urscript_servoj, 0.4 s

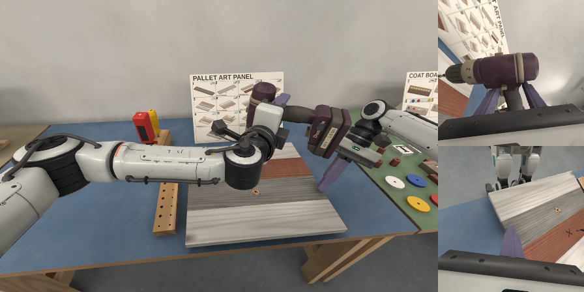R joints 75 44 -77 50 106 -100 32, 503 -333 52, -29 41 -87, 48 85 24, 0. L joints 80 7 -90 101 -6 -64 -4, 578 -167 288, 87 -50 -7, 5 -6 100, 59. Torso joints 317. Base. Head 0 40. Camera 156 0 516, 77 0 -64, 0 -100 0
servoj([1.3113, 0.7719, -1.3423, 0.8702, 1.8511, -1.7539, 0.5618]) # right
rq_move(255) # right
servoj([1.3952, 0.1308, -1.5736, 1.7707, -0.0960, -1.1212, -0.0701]) # left
rq_move(137) # left
set_torso([0.317])
set_base([0.000, 0.000, 0.0000])
set_head([-0.0010, 0.6987])

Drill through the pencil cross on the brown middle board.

servoj([1.3040, 0.7759, -1.3436, 0.8789, 1.8486, -1.7420, 0.5631]) # right
servoj([1.3938, 0.1314, -1.5658, 1.7744, -0.1014, -1.1225, -0.0641]) # left
rq_move(156) # left
set_base([0.000, 0.000, 0.0005])
set_head([-0.0023, 0.6987])
